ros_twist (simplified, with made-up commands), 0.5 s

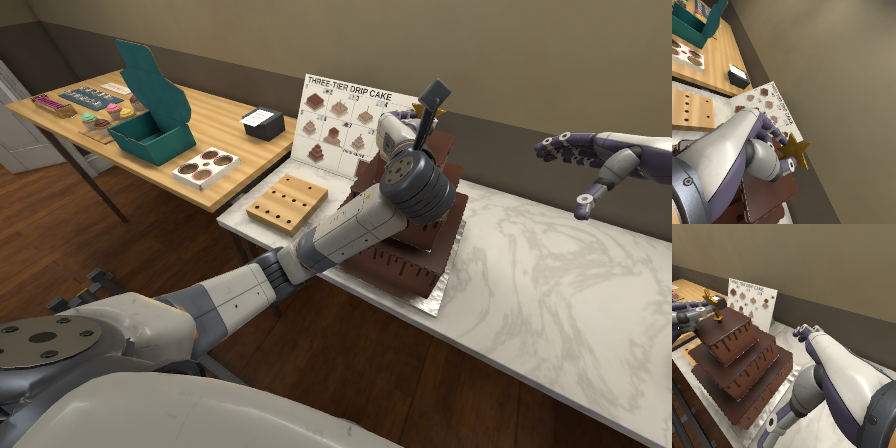R 564 -177 319, -12 63 -77, 98 20 0, 96, tips 15 -37 106, 21 130 106, 4 130 108, -12 131 105, -31 125 83. L 612 52 367, 92 -37 -11, -36 -93 6, 11, tips 15 -28 124, 15 -64 125, 7 -44 65, -10 -42 59, -22 -41 53. Base. Camera 123 29 591, 62 24 -74, 36 -93 0

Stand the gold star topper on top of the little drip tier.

right_twist: {linear: {x: 0.000, y: 0.000, z: 0.000}, angular: {x: 0.00, y: 0.00, z: 0.00}}
right_gripper: {position: 0.096}
right_thumb: {thumb_x: 0.000, thumb_y: 0.000, thumb_z: 0.000}
right_index: {index_x: 0.000, index_y: 0.000, index_z: 0.000}
right_middle: {middle_x: 0.000, middle_y: 0.000, middle_z: 0.000}
right_ring: {ring_x: 0.000, ring_y: 0.000, ring_z: 0.000}
right_little: {little_x: 0.000, little_y: 0.000, little_z: 0.000}
left_twist: {linear: {x: -0.005, y: 0.002, z: -0.016}, angular: {x: 0.12, y: 0.31, z: -0.02}}
left_gripper: {position: 0.005}
left_thumb: {thumb_x: 0.000, thumb_y: 0.000, thumb_z: 0.000}
left_index: {index_x: 0.002, index_y: -0.002, index_z: 0.000}
left_middle: {middle_x: -0.002, middle_y: 0.000, middle_z: 0.005}
left_ring: {ring_x: 0.000, ring_y: 0.002, ring_z: 0.001}
left_little: {little_x: 0.002, little_y: 0.002, little_z: 0.001}
cmd_vel: {linear: {x: 0.000, y: 0.000}, angular: {z: 0.000}}
